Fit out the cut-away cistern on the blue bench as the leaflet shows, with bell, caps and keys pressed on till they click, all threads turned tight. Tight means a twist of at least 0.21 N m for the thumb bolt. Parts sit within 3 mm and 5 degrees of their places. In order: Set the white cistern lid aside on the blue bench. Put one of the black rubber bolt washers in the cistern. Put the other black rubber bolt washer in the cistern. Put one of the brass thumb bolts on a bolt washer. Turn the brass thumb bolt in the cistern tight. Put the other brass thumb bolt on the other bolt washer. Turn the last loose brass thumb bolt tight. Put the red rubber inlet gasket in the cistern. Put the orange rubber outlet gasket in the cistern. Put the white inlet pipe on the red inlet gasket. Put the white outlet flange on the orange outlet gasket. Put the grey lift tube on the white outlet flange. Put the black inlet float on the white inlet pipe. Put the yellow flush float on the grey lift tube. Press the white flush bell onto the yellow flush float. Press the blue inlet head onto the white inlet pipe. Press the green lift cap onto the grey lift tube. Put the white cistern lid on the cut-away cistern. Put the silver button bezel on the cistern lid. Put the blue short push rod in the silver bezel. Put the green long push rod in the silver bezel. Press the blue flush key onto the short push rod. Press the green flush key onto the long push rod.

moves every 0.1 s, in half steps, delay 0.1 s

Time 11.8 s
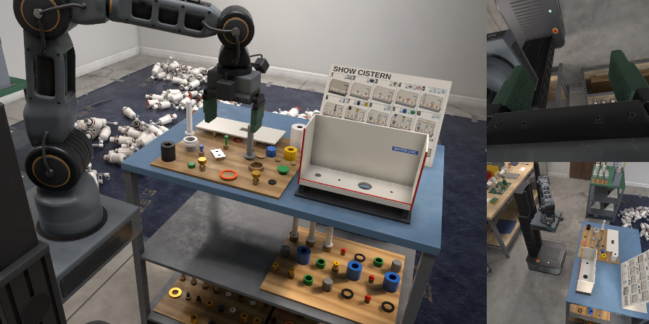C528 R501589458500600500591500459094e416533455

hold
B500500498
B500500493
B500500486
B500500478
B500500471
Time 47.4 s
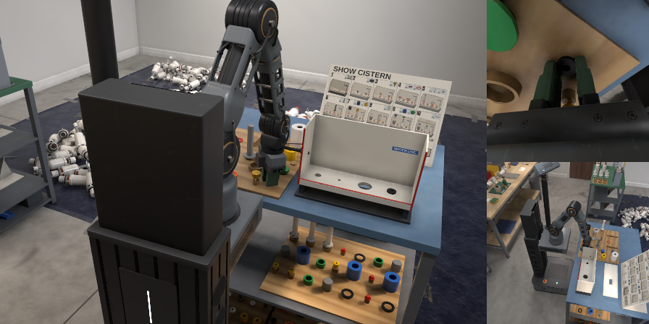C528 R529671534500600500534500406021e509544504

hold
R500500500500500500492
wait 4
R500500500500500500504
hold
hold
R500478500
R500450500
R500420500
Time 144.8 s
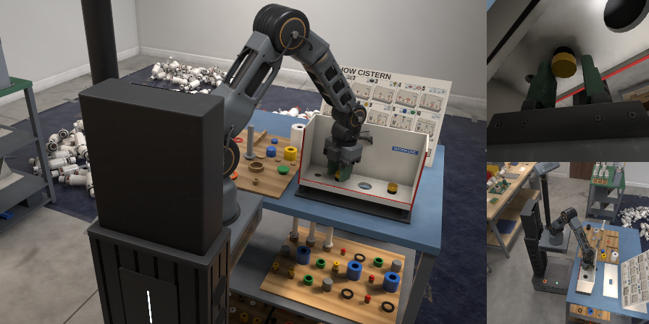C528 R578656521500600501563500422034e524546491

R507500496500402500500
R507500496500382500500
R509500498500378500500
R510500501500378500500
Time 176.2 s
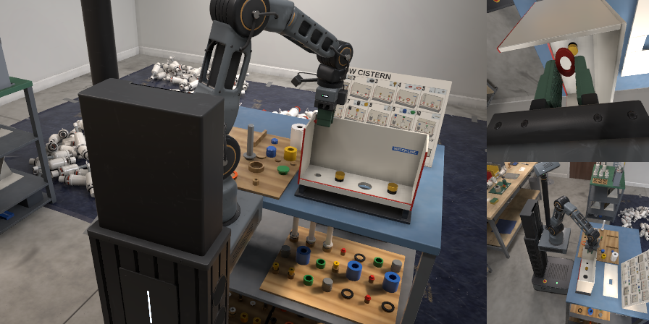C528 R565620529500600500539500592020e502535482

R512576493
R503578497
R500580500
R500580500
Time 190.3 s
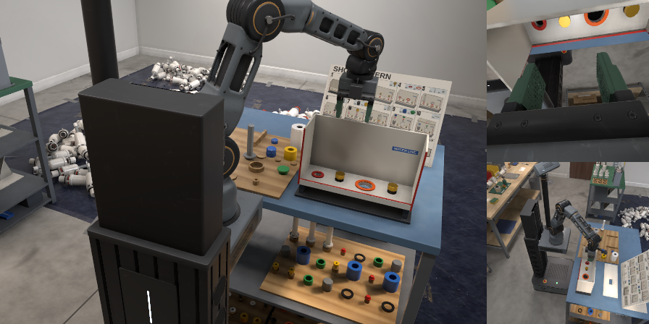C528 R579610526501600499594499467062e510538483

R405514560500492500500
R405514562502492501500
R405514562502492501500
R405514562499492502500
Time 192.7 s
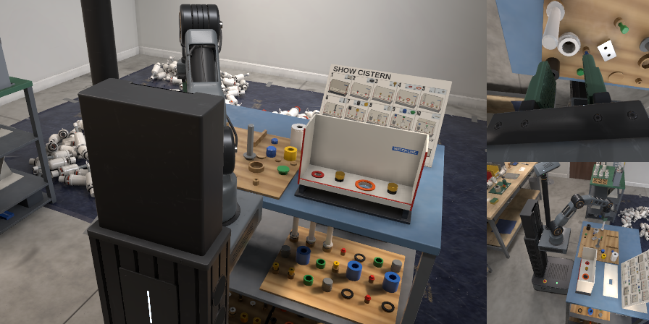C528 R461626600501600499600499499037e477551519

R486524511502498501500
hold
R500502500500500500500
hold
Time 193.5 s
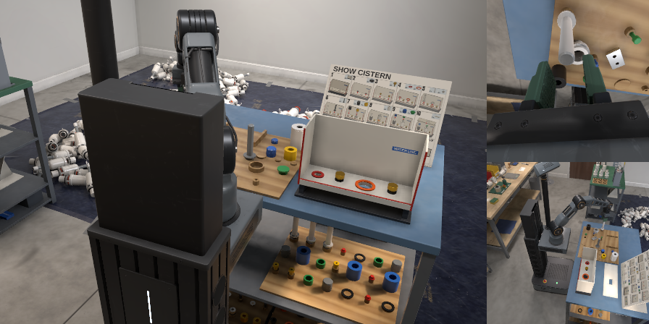C528 R458632602500600500600500500037e475555523

R500530500
R500518500
hold
hold
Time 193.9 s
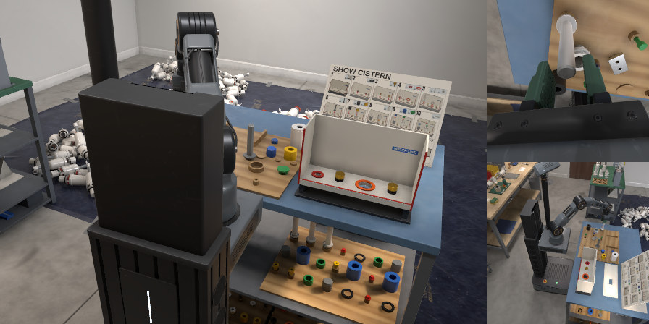C528 R458637602500600500600500500037e475556524

R500500500499500502473
hold
hold
hold
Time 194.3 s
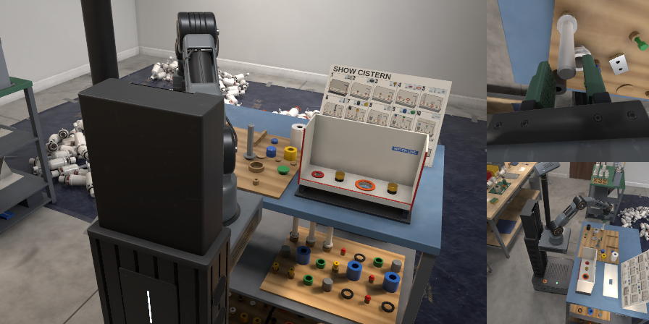C528 R458637602499600499600501500032e475557525

hold
hold
hold
hold
R500476500
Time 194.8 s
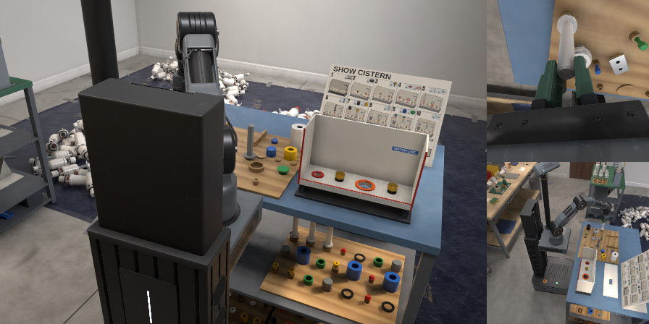C528 R458637602499600499600501500019e475557525

R503452497
R518436482500496500500
R536436463500490500500
R555456439500484500500
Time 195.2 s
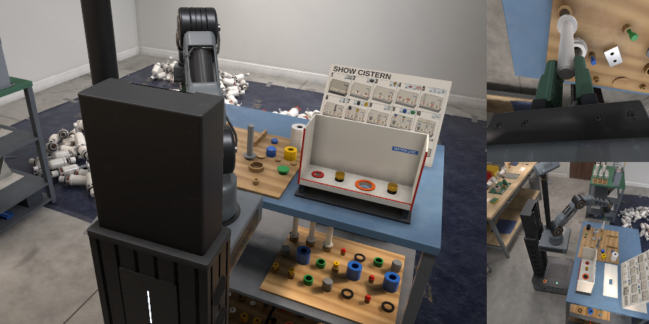C528 R460627600499600499600501502019e476553521

R570478425501478498500
R577492416501476498500
R579492415498476499500
R580494413498476499500
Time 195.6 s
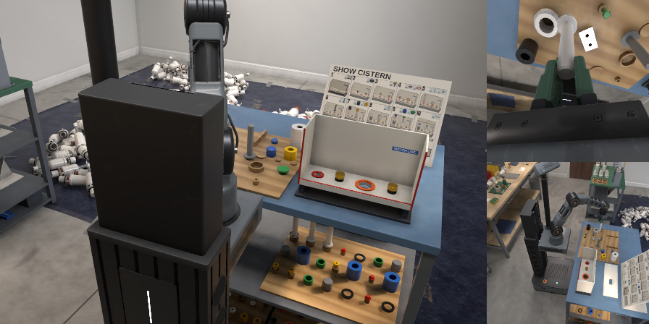C528 R474622584500600501599500517019e482543507

R579494415498476499500
R577494414498476499500
R577494416500476500500
R577494414500476500500
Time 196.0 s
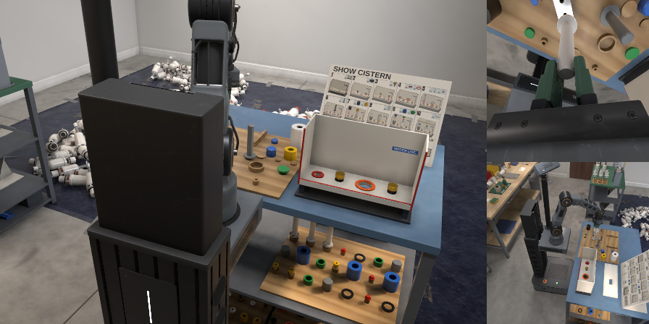C528 R491621567500600500594500534019e487536491

R579494415499476498500
R579494417499476498500
R579494417498476499500
R577494414498478499500
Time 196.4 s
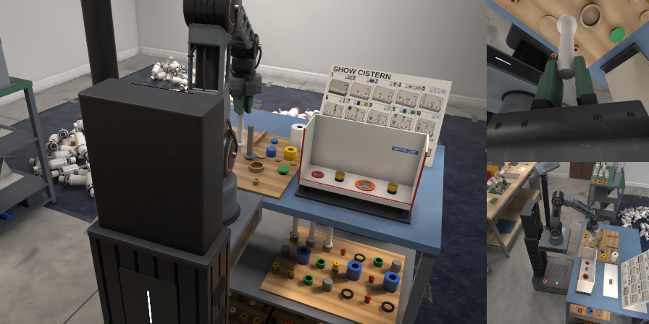C528 R507620549500600500587500550019e488533476

R577494416499478498500
R579492415501476498500
R581492416500476500500
R579494415498476499500
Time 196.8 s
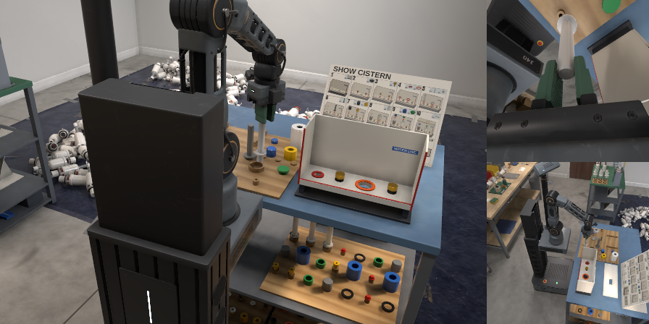C528 R524618531500600501577499563019e484533466

R579494417498476499500
R580494419499476498500
R587492425499476498500
R596492443499474498500
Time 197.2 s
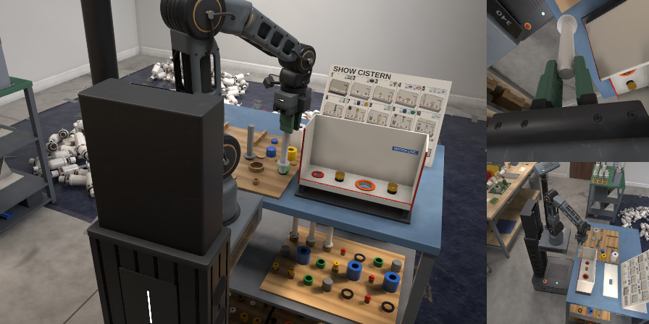C528 R540617515500600501565499576019e480533464

R601492467498474499500
R588492520498474499500
R572494567498472499500
R556502594501474498500
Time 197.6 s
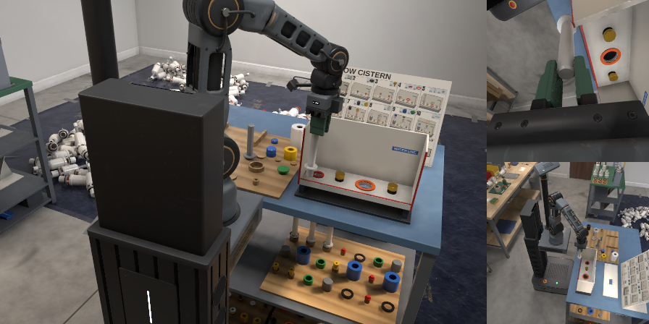C528 R559615512500600500550500586019e489533471

R544514592501478498500
R526530562502486499500
R512540531
R503528509
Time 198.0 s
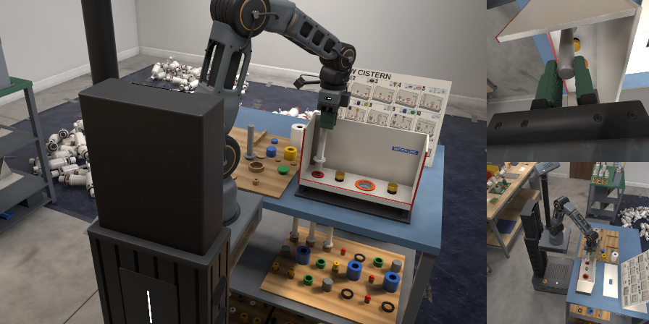C528 R566620528500600500538500592019e502535481

R501510502500500500500
hold
hold
R502502501
R501506502498500499500
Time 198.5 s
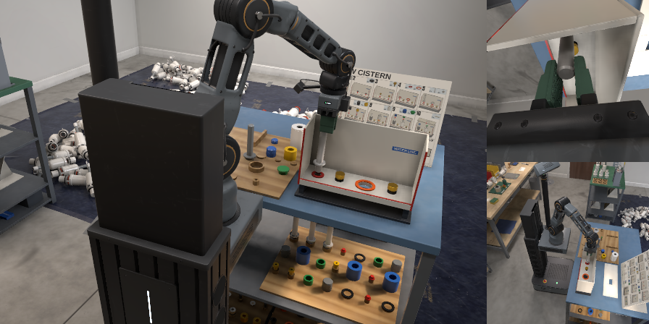C528 R566622528500600500538499592019e504536482

R501510502
R501512502
R502510501
R500510500
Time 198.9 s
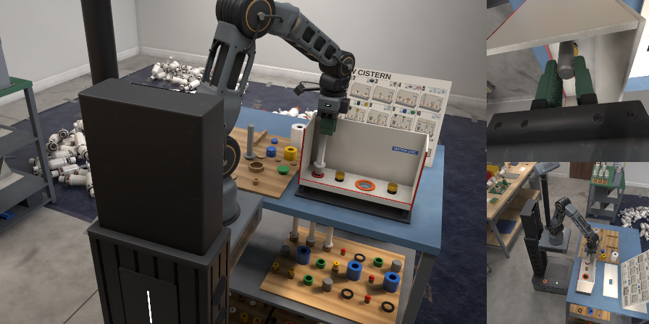C528 R567624529501600500538500592019e505536483

R500510500
R500510500
R500510500
R500512500
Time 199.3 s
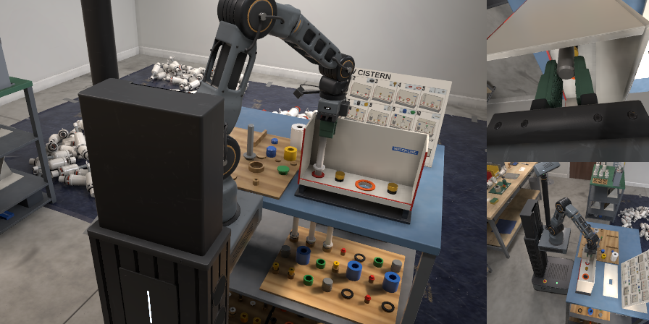C528 R567626529500600499538500592019e506537484

R500512500
R500510500
R500510500
R502510501
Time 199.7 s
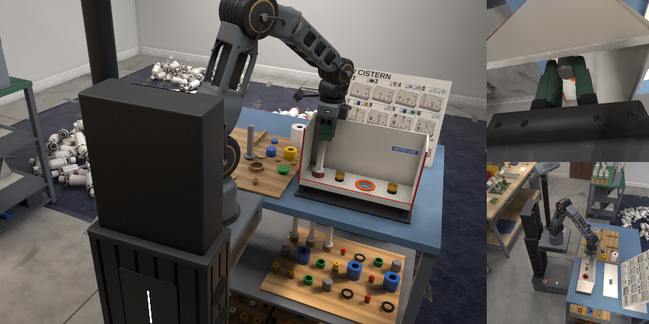C528 R566628529501600500538500592019e506537485

R502510501
R500510500
R500510500
R500510500
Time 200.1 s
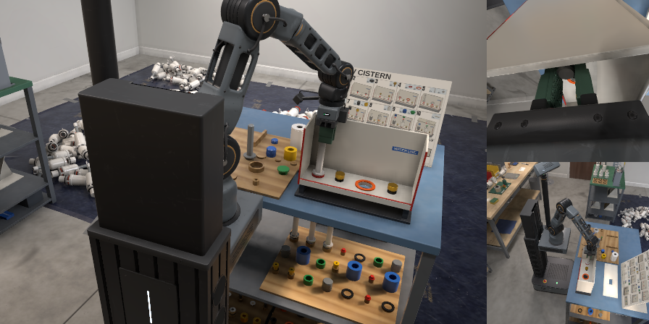C528 R567631529500600500538500592019e507537485

R502508501
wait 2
R500504500500500500510
R501498498
R501478498
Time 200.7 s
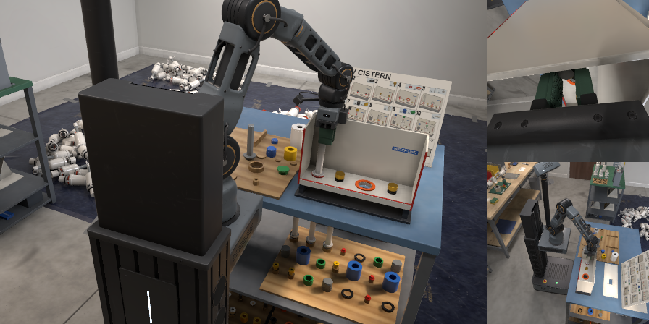C528 R567631529500600500538500592019e508538486

R500454500
R493426502498502499500
R477412506498504499500
R444434513500512500500
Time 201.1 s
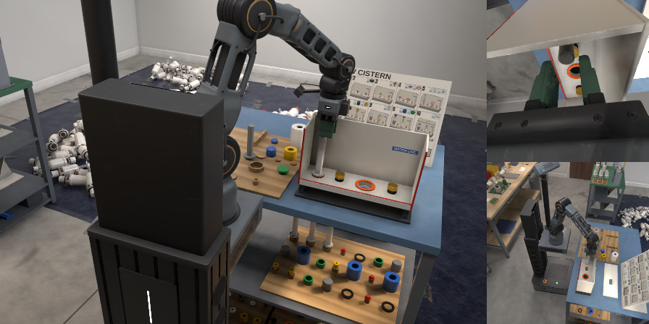C528 R566623529500600499539501592029e505536483

R413470520500520500500
R395494525499526502500
R392500527500526500500
R390502526500526500500
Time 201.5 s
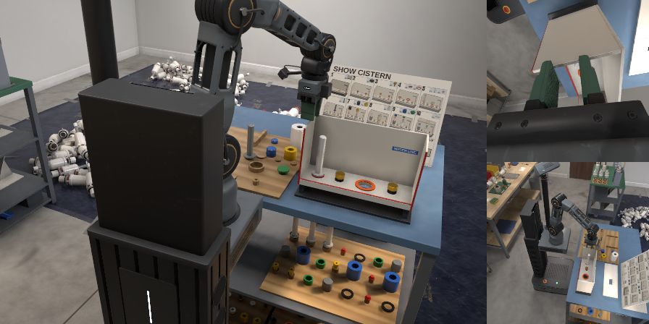C528 R550614532500600499550501587029e494534477

R390502526500526500500
R390504526501526502500
R392506528501526502540
R396514534499526502540
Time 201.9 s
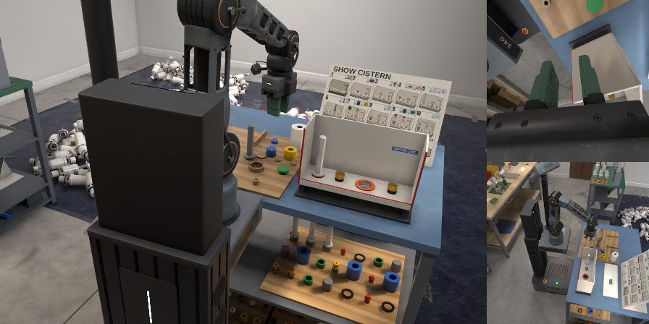C528 R528614538501600499565500576029e487533470

R400524541499526502540
R404534551499524502540
R411544555502522501540
R420552560502522501532
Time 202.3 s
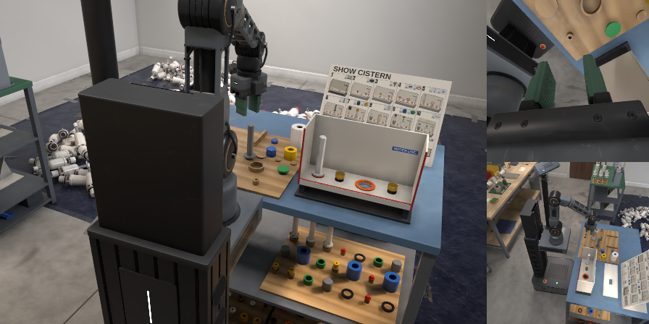C528 R507618546500600499578501563042e487533472

R424558561501522502500
R427560564501522502500
R429560565502522501500
R427560564500522500500
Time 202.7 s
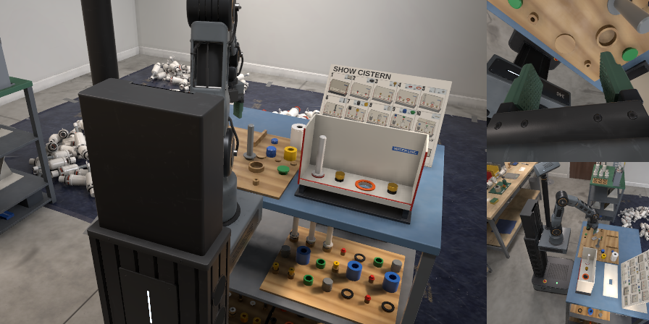C528 R491629558500600499587500550074e487535486

R427562564499522502500
R427562564501522502500
R429560565502522501500
R427560564502522501500
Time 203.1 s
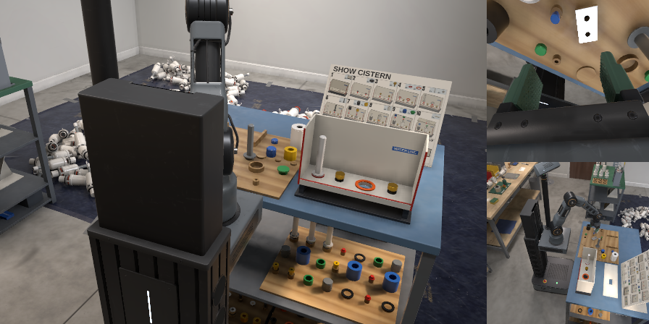C528 R476642571500600499593501535074e483541504

R432560559502520501500
R453556540502514501500
R475548522
R491528508
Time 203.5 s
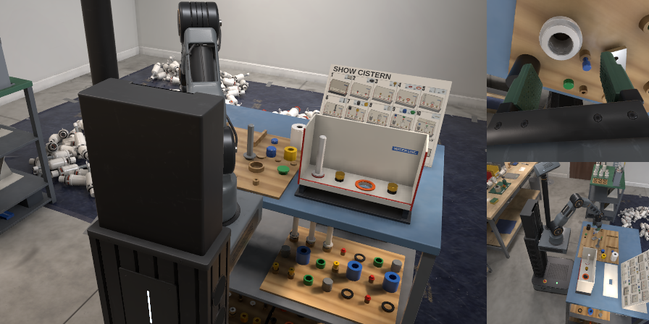C528 R463653583500600499597500522074e476550518

R497510503
hold
R500502500
hold
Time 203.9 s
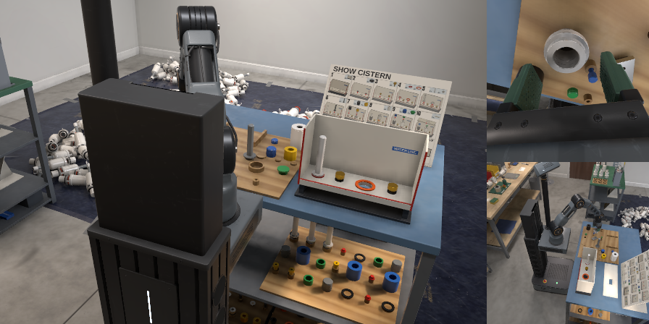C528 R461657584500600500598500522074e475552520

hold
R501514498500502500500
R499530498
R498538499
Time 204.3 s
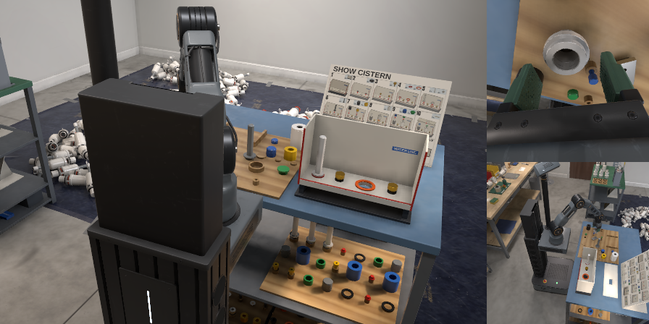C528 R461659583500600500598500521074e475553521

R500534500
R500520500
R500508500
R500500500
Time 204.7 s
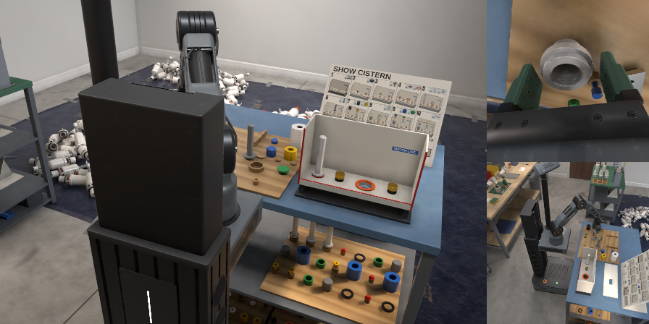C528 R461665583500600500598500521074e475556524

R500500500500500500472
hold
hold
hold
hold
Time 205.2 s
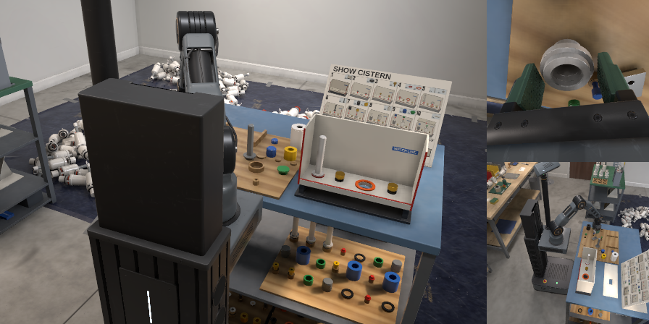C528 R461665583500600500598500521064e474556524

hold
hold
hold
R502478501
R502454499
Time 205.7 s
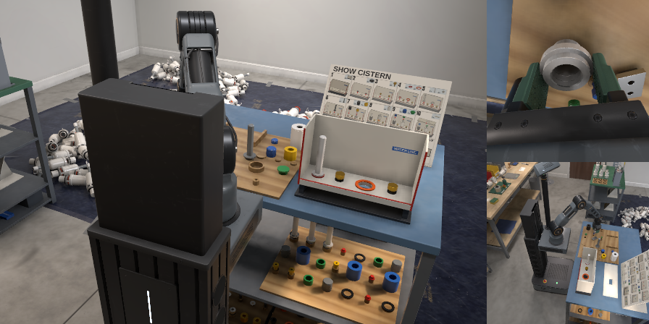C528 R461665583500600500598500521057e474556524

R509428490500502500500
R521416479
R543432459500506500500
R564456438500510500500
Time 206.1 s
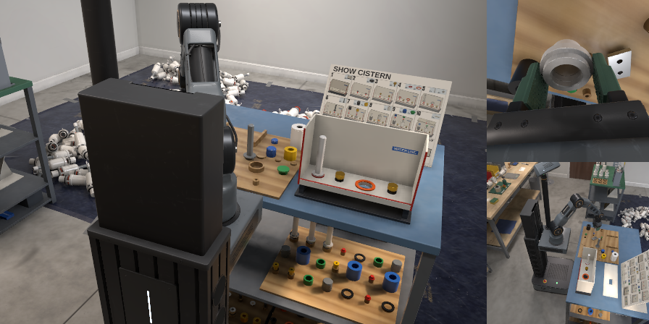C528 R463652582500600500598500520057e477549516

R574472426498512499500
R575476424498510499500
R576478425498510499500
R579478423500510500500
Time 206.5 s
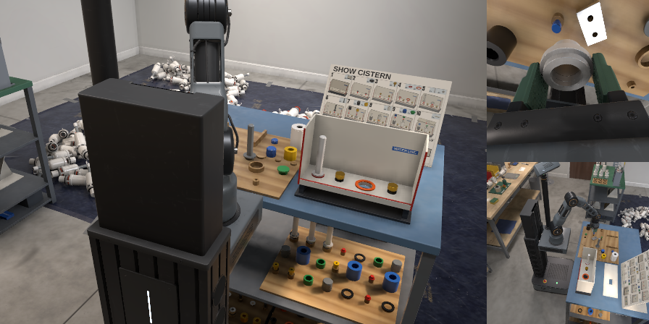C528 R477644568499600500599501513057e483540502

R577476423500510500500
R577476423498512499500
R576478425499512498500
R576478425499510498500
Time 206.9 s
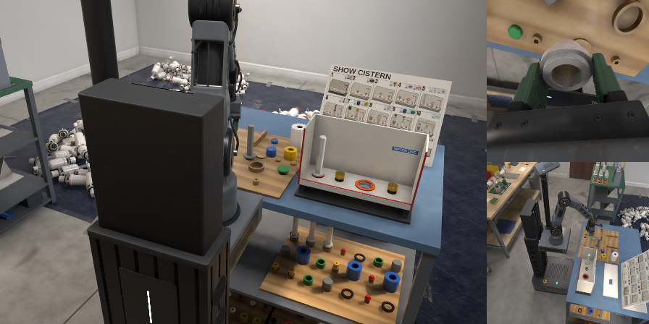C528 R494639552499600500600501506057e488535487

R575476424498510499500
R577476423498510499500
R576478425499510498500
R577476423499512498500
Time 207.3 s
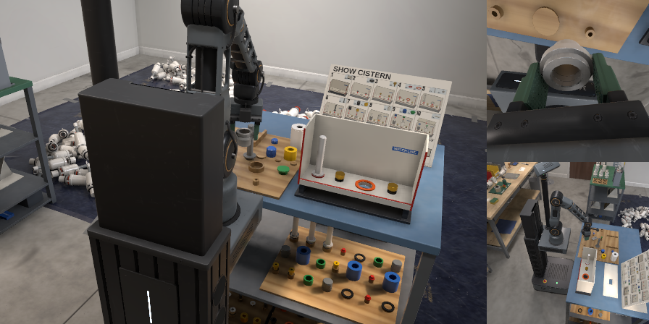C528 R509634536499600500600501498057e487533472

R576476425498512499500
R578476425498510499500
R580478426498510499500
R582478428499512498500
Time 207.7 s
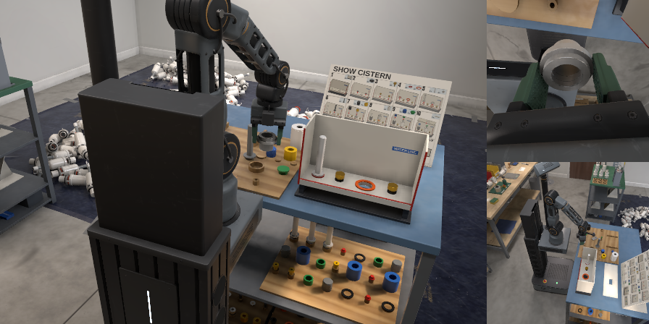C528 R525629521499600500600501490057e482533464

R588482434499512498500
R594486444498510499500
R602490453498510499500
R606494460498512499500
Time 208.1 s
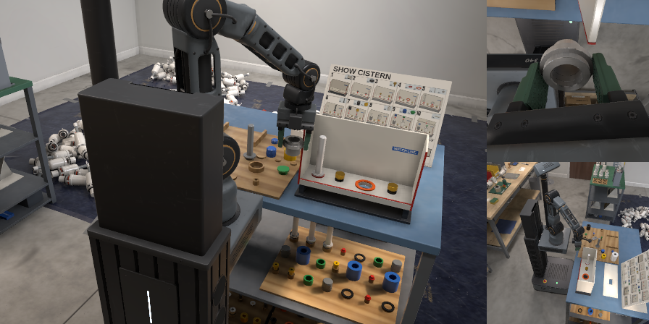C528 R543625507499600501598501482057e482533467

R608496467499512498500
R608500473499510498500
R608500486500512500500
R610500503500512500500
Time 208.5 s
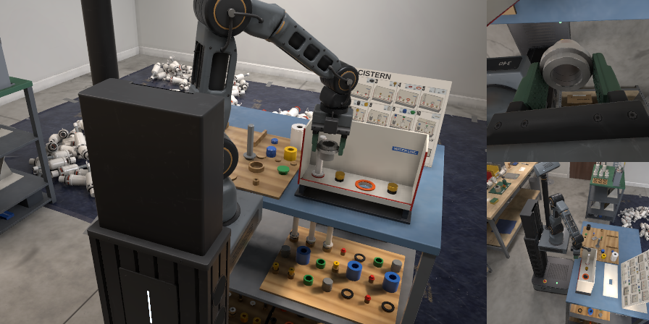C528 R565624500500600500597500475057e495533473

R604502529499512498500
R594504551499512498500
R581518564501512498500
R565534563501510498500
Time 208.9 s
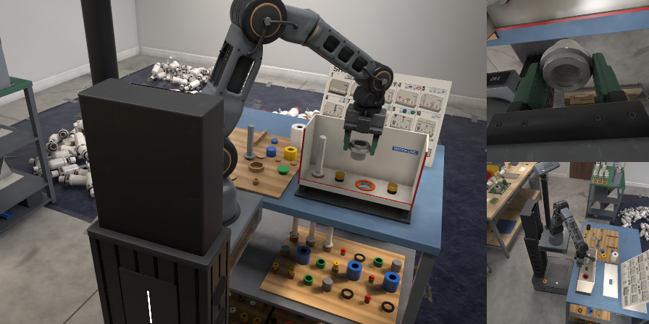C528 R586624505499600500594500466057e513538479

R543554546501506498500
R525568528
R511576512
R503576503
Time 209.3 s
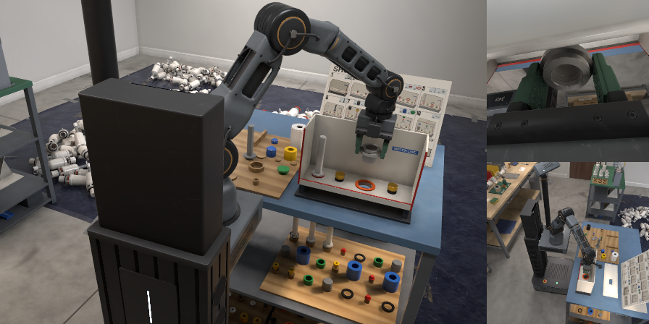C528 R595634514500600500593500462057e526545486

R500568500
R500550500
R500528500
hold
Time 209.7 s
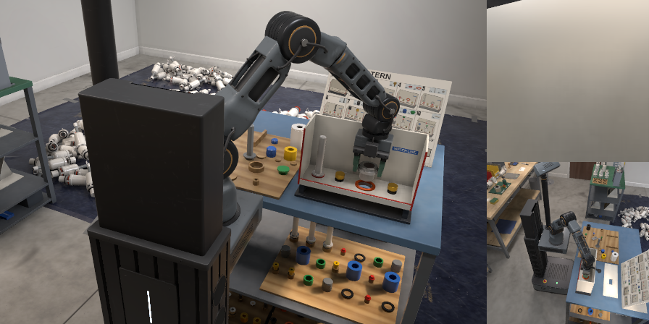C528 R596648515500600500593500462057e531550488

hold
hold
R500502500
R500506500
R501510498
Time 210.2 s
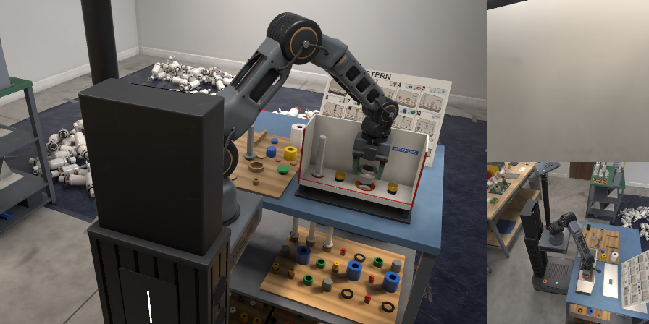C528 R596649515500600500593500462057e532550488

R501510498
R501510498
R500510500
R500510500
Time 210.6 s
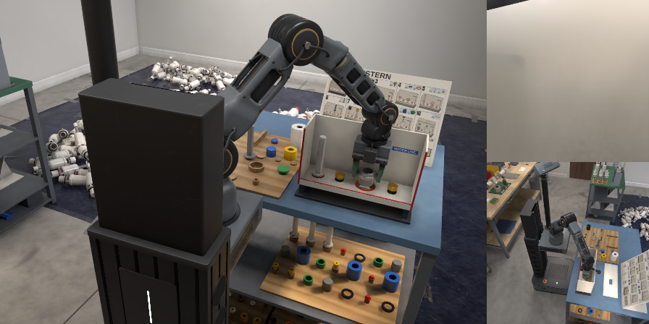C528 R596652514500600500593500462057e533551489

R500510500
R500510500
R500510500
R500510500
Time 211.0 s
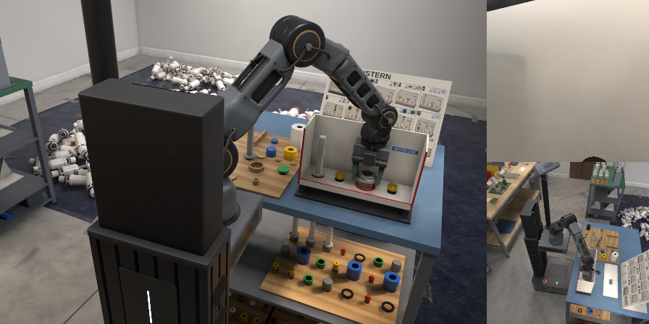C528 R596654514500600500593500462057e534552489

R500510500
R500510500
R500510500
R500512500
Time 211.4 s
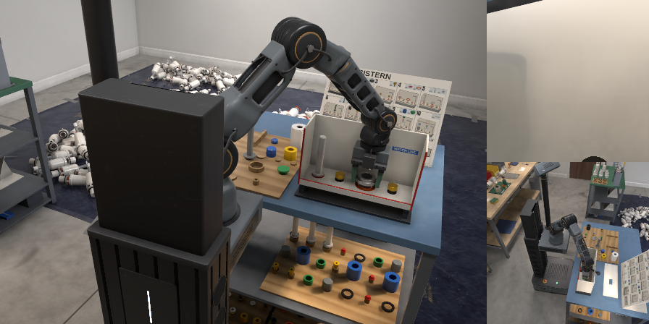C528 R596656514500600500593500462057e535553489

R500512500
R500510500
R500508500
R500506500
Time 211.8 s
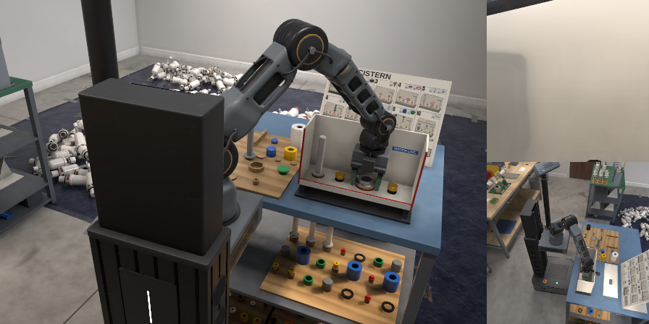C528 R596658514500600500593500462057e536554490

R500504500
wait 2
R500502500499500502510
R500496500499500502509
R500476500
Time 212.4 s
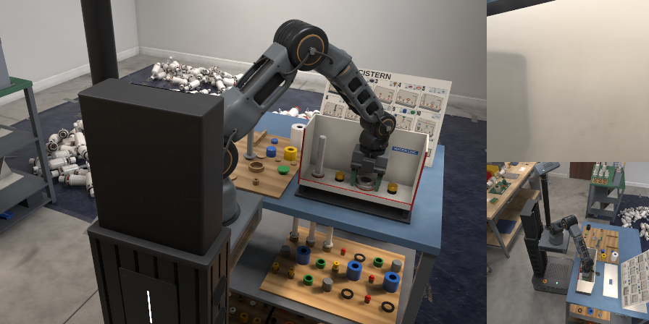C528 R596659514500600500592500462057e536554490

R500450500
R500420500
R500400500
R500388500
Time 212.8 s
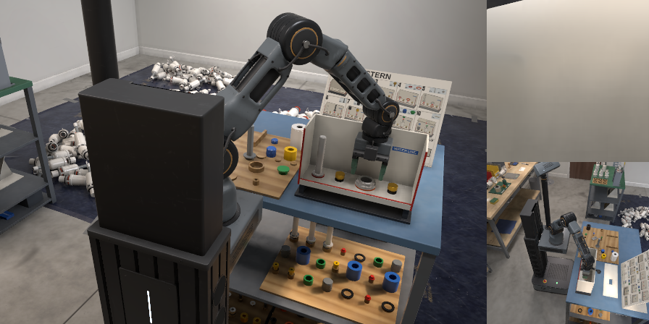C528 R596647514500600500592500462066e532550488

R498384501
R488388505
R472394510
R444416519
